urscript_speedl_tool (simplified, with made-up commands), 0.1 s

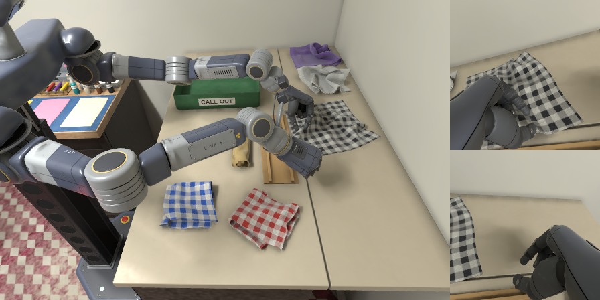R 182 571 523, 18 90 41, 89 2 -46, 8, tips 15 31 124, 15 63 125, 6 44 74, -10 40 66, -21 39 60. L 204 576 688, 8 94 -33, -97 0 -23, 5, tips 15 -32 124, 16 -61 125, 7 -44 74, -10 -41 66, -21 -39 60. Base. Camera 641, -5 70 72, 100 7 0

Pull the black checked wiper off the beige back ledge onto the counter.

right: speedl(in_tool([0.064, -0.009, 0.045, 0.00, 0.00, 0.00]), a=5)
right: rq_move(233)
right: set_thumb([0.000, 0.000, 0.000])
right: set_index([0.000, 0.000, 0.000])
right: set_middle([0.000, 0.000, 0.000])
right: set_ring([0.000, 0.000, 0.000])
right: set_little([0.000, 0.000, 0.000])
left: speedl(in_tool([-0.094, -0.017, -0.041, -0.08, -0.16, 0.30]), a=5)
left: rq_move(241)
left: set_thumb([0.000, 0.000, 0.000])
left: set_index([0.000, 0.000, 0.000])
left: set_middle([0.000, 0.000, 0.000])
left: set_ring([0.000, 0.000, 0.000])
left: set_little([0.000, 0.000, 0.000])
set_base([0.000, 0.000, 0.00])
